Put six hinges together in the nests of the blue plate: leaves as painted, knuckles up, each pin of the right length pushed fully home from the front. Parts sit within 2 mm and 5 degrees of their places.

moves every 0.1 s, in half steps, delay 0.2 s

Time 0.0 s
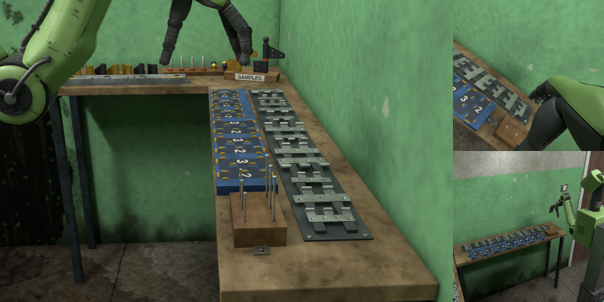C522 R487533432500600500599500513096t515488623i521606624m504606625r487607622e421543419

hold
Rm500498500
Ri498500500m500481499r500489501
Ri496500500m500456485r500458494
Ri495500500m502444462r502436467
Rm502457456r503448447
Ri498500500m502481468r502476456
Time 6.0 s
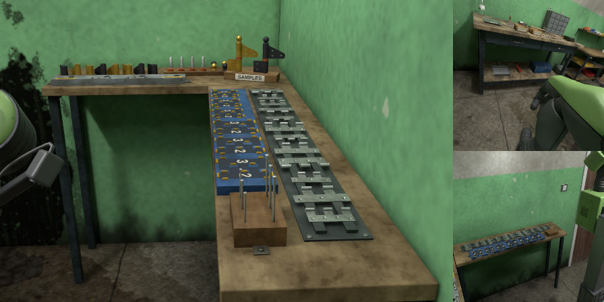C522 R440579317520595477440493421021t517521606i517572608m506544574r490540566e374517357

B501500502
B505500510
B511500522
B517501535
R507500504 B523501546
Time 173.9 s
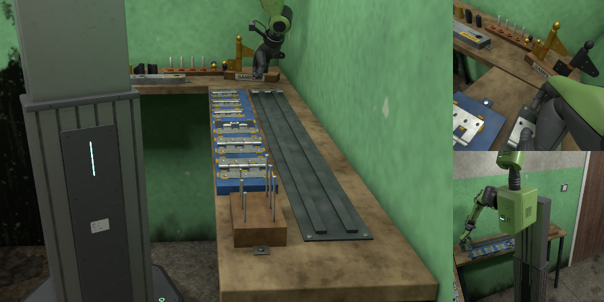C522 R521590631480598490489508599021t517521606i517571607m506544574r490541566e500484588

R504532500510502489500
R500524500504500488500
R500518500500500491500
R500512500501500494500
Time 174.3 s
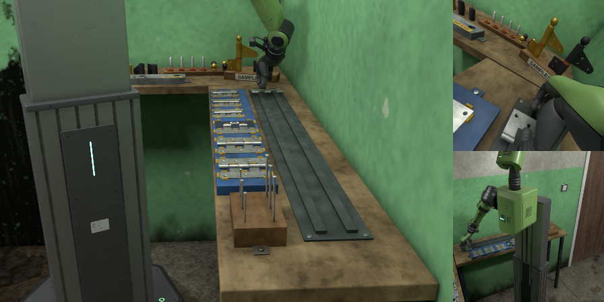C522 R523598631488599499491500600021t517521606i517571607m506544574r490541566e495493587

R500510500500500496500
R506506501500500496500
R512502502501500494500
R513502500501500494500
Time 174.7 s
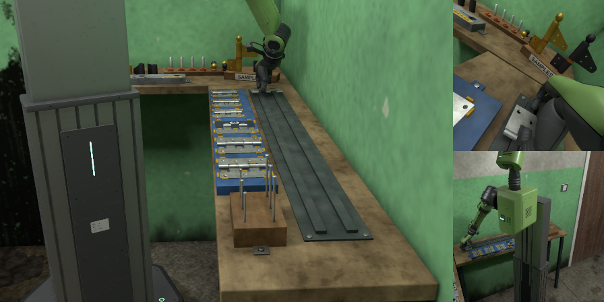C522 R523600632492600499491500600021t517521606i517571607m506544574r490541566e494495587

R511504501501500494500t500501500i500501501
hold
R504502497
hold
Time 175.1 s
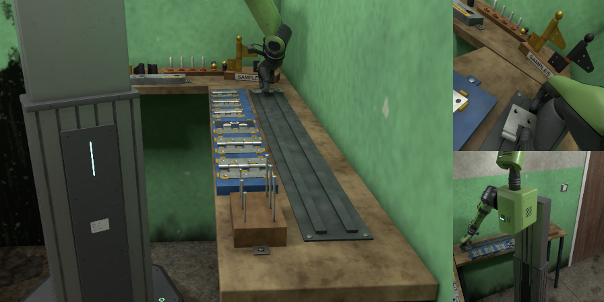C522 R526600632496600500491500600021t517522606i517572607m506544574r490541566e494496587

Rt500505500i500495500
hold
Ri500495500
Ri500495500
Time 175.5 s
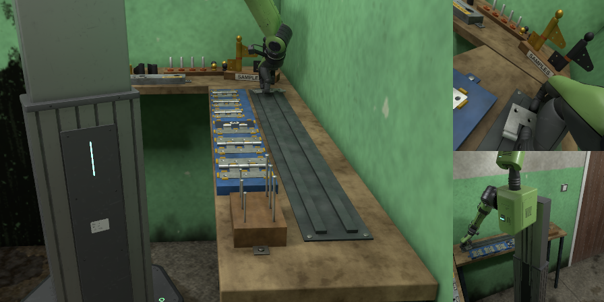C522 R526600632496600500491500600016t517526606i517569608m506544574r490541566e493496587

Ri501495500
Rt500497500i500499499
Rt500500499i500498498m500500499r500500499
Rt500502499i500498498m500500497r500500497
Rt500504499i500496499
Rt500502500i500497500m500500497r500500497
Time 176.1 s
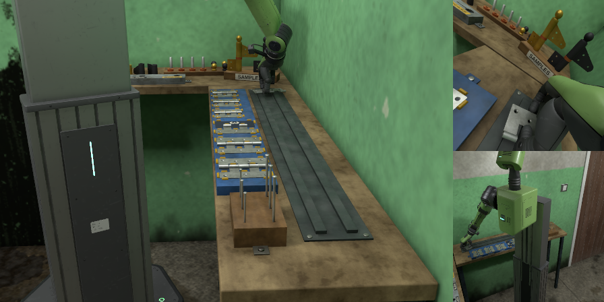C522 R526600632496600500491500600014t517526606i518565607m506544574r490541566e494496587

Rt500501500m500500497r500500497
Rm500500497
Rm500500497r500501498
R500498500t500502499i500496499m500500497r500501498
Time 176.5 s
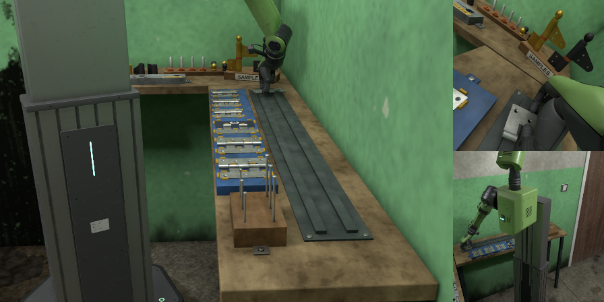C522 R526600632496600500491500600013t517527606i517565607m506544570r490541561e494496587

R500494500498500504500r500501498
R500488500499500506500m500501498r500501498
R499480502500500509500t500500499i500498499r500500499
R488476505499496511500m500500501r500500501
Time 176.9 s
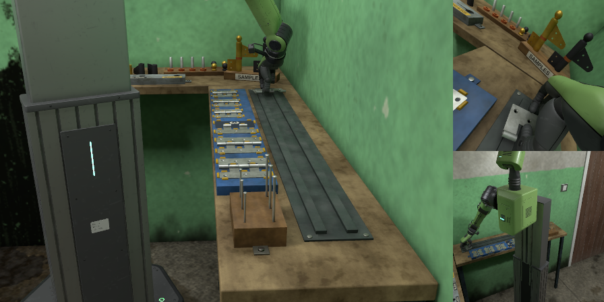C522 R526599632495600499491500600012t517527607i517565608m506544566r490542559e494495587

R468478515498486508500
R445468514493476510500m500499502
R424448503481466515500
R404446490477468522500
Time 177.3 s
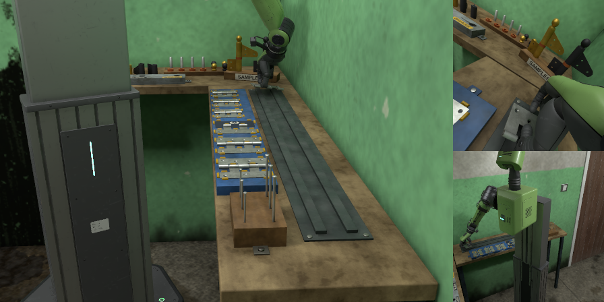C522 R521595634488599497484501599013t517527606i518565607m506544567r490542560e499488588

R388462486481478528500
R380478487490486528500t500501499i500498499
R379488486496490525500t500502499i500497499m500500499
R381492485500492522500t500503499i501496499r500500499
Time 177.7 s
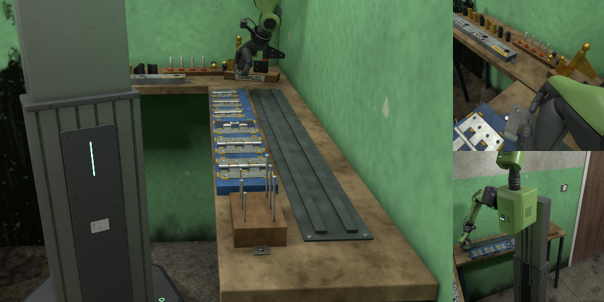C522 R499585632474594480464509593013t517527606i518565607m506544568r490542560e504475593

R393490485501492519500m500501498
R412488488502494514500t500503499r500500498
R433490490502496510500m500501498
R461494493502498505500t500502499
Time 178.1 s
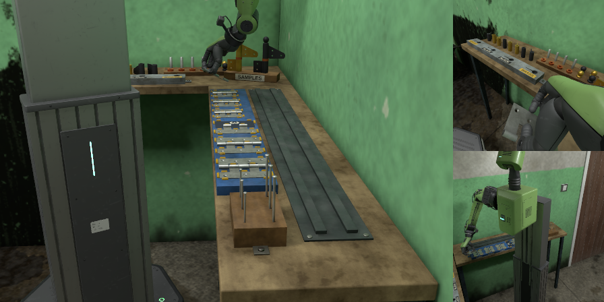C522 R474583629461589478457503590012t517527607i518565608m506544566r490542559e504475590

R484496496501498503500t500501499i500497499m500499500
Rm500499502r500500501
Ri500496498
Rt500502498
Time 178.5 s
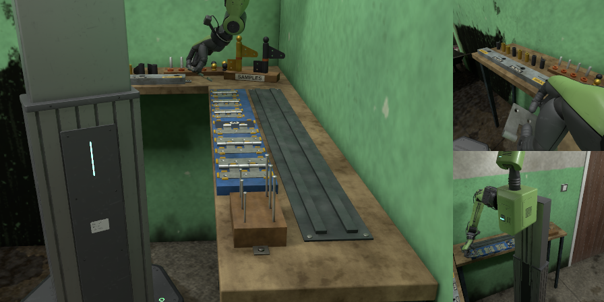C522 R466582627458588478455501589012t517527607i518565608m506544565r490542558e504475589

Rm500500499
Rt500503498i501495498r500500499 B500500499
Rm500501498 B498500493
B493500482
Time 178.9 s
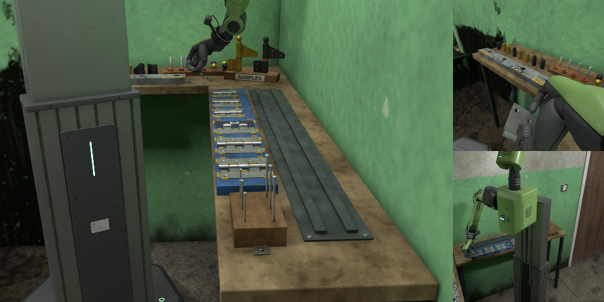C522 R467582627458588478455501589012t517527607i517565608m506544566r490542559e504475589

B488500468
R503500495 B484501454
R504500493 B481501442
B478501434
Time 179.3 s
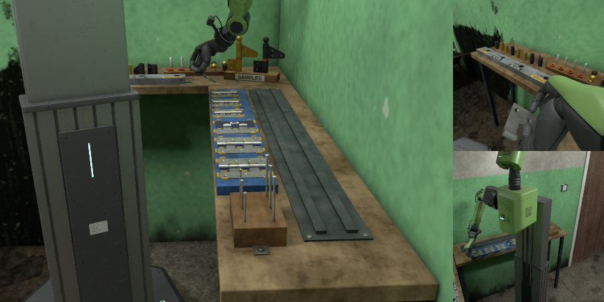C522 R472582620457588480461501592012t517528607i518565608m506545565r490542558e509475576

B475502428
R498500499500502500500 B474502422
B473502421
B473502422
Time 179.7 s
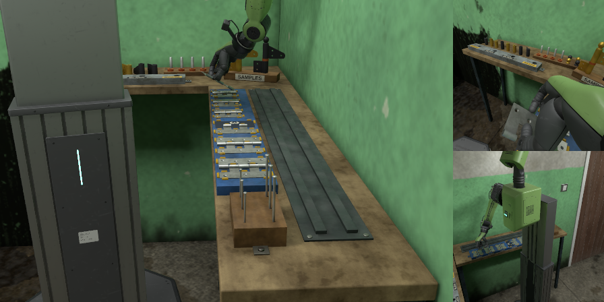C522 R488582594454588489480501598012t517528607i518565608m506545565r490542558e515475542

B474502425
B476502430
B479502439
B482502450
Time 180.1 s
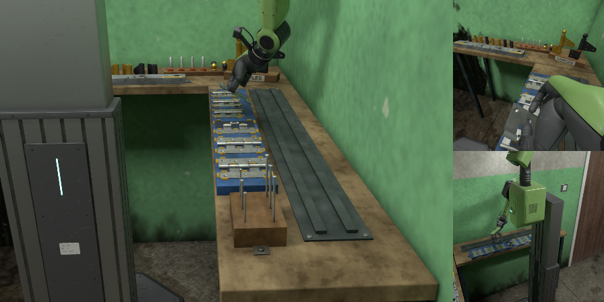C522 R499582561452588500503501600012t517528607i518565608m506545565r490542558e513475506

B486501462
R500498504 B491501475
B496501488
R499498506500498500500
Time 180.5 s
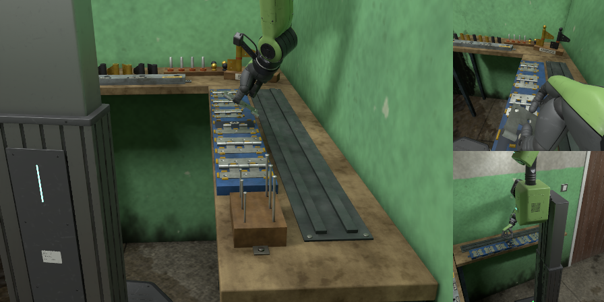C522 R501582539453588507517501599012t517528607i518565608m506545565r490542558e509475486

hold
hold
hold
hold
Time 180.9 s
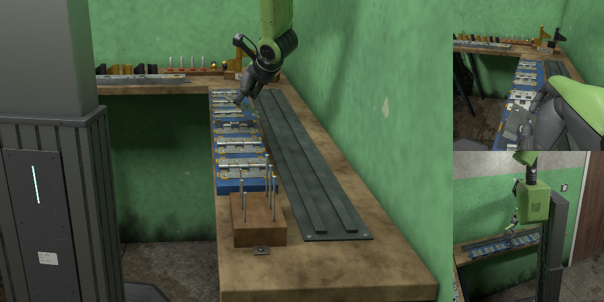C522 R502582538453588508517501599012t517528607i518565608m506545565r490542558e509475485

R496506503499498493500 B500500500
R492516507497498485500
R488522510497496476500
R485526510496494469500
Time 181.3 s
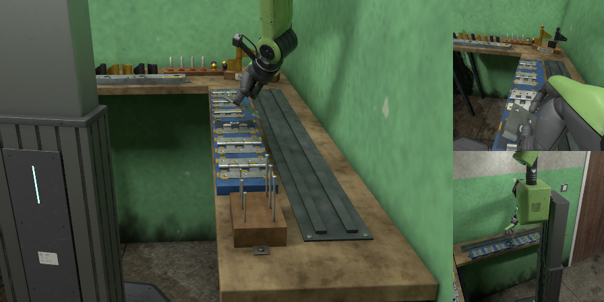C522 R501583538456590507516501599012t517528607i518565608m506545565r490542558e508475484

R484528510493492462500
R482528509488490458500
R483524507488490462500
R486518506490490468500
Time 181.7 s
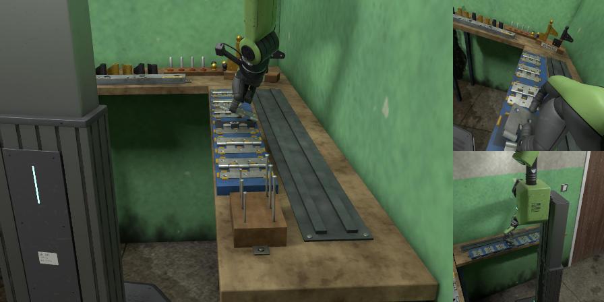C522 R499589540479598500511502599012t517528607i518565608m506545565r490542558e503479481

R491514504491492475500t499502499
R495512502493496483500t499501499i500497499m500499501r500500501
R496512500497498489500m500499502
R496512498499498493500r500500502
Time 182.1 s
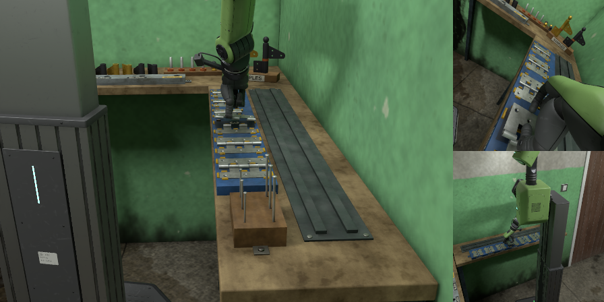C522 R497593541502600492506508599012t517527607i518565608m506545565r490542558e497485478

R498510499500500496500m500500502
R500508500
hold
hold
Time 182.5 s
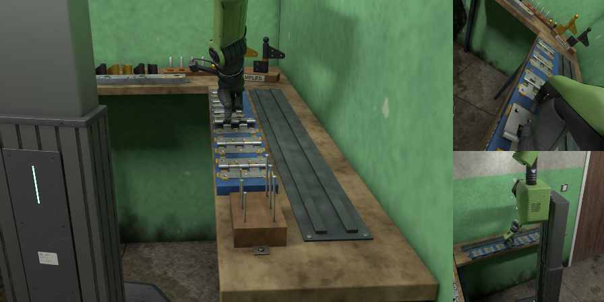C522 R497596541507599491506509599012t517527607i517565608m506544567r490542560e494488477

R499500502
hold
hold
R500500500t500500499i500499500
Rt500499500i500501500
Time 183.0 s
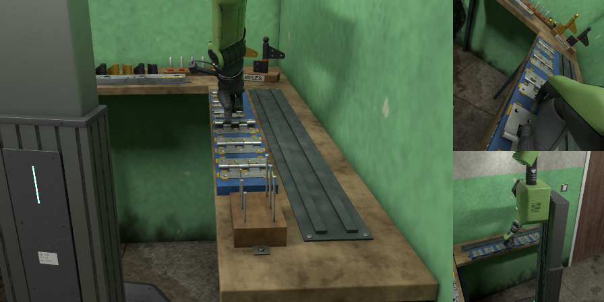C522 R497596541507599491506509599012t517527607i517565608m506544567r490542560e493488477

Rt500498500i500502500
Rt500496501i500504500
Rt499496500i499505500
Rm500500502r500499502
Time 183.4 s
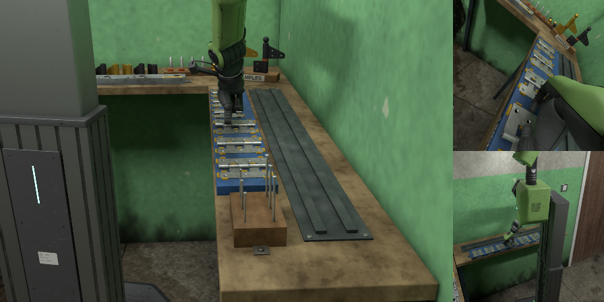C522 R497596541507599491506509599015t517525607i517567608m506544567r490542560e493488477

Rt500499500m500500504r500499504
Rm500500505r500499505
R500496500t501501500m500500504
R500490500499500502500m500500503
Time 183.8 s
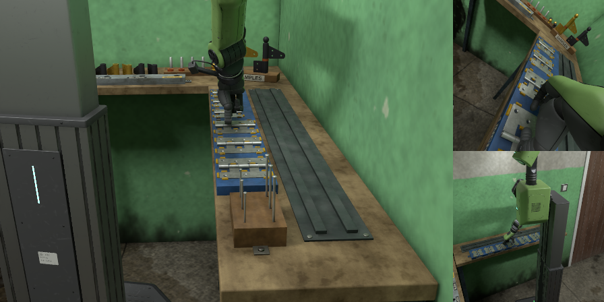C522 R497596541507599491506509599020t516523607i517571608m506544571r490541563e493488477

R500484500500500504500r500500501
R502480501501498507500t501504500i501495500
R509480505505492512500t501505500i501494500
R517480507511484513500t500504500
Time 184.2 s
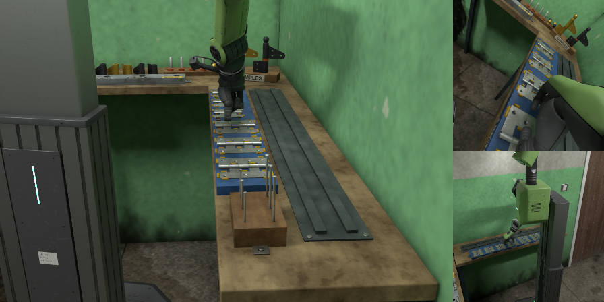C522 R497593541504600491505509599018t517524607i517570608m506544574r490541565e497484478

R531482510514462498500i500496500
R539482511516442483500t500501500
R533484510518434473500t500502500
R526486507522434471500i500499499
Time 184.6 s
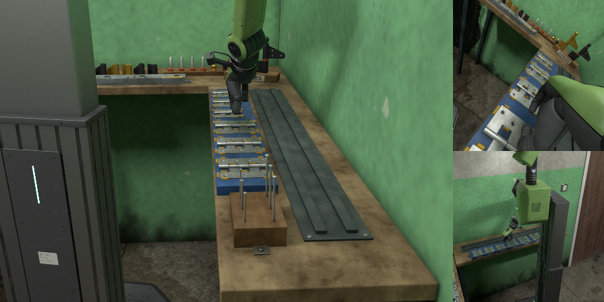C522 R503589543505600501478500598011t517528607i517564608m506544574r490541565e506478483

R518488500528436472500t500501499i501496499m500500499
R515484497534440475500t500501500i500499500m500500501
R521478495537444477500t500501499i500498499m500499500
R529472497537446477500t500501500i500501500m500500501
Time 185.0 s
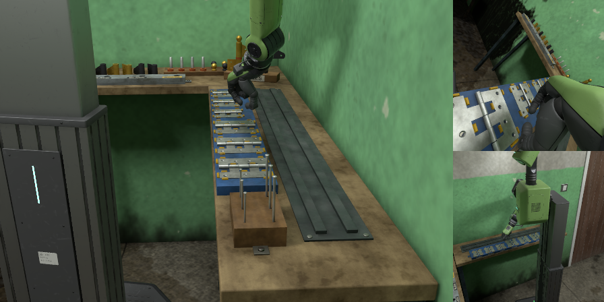C522 R508586545519594528434491575008t517530606i518562608m506544573r490541565e508477485

R534468504538446470500i500501500
R538464509538448466500
R535464511534452466500
R526466511531456467500
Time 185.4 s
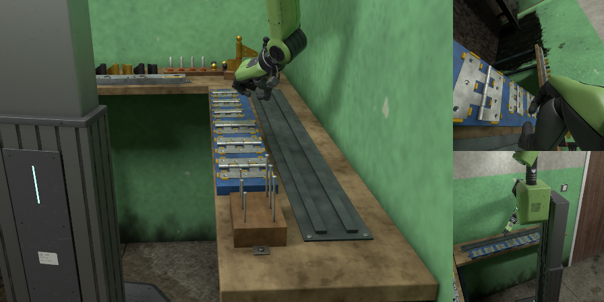C522 R516578546520577561408492539007t517531606i518563608m506543574r490541565e510476488

R514474507525466475500
R507482504516476482500
R503490504510488489500
hold
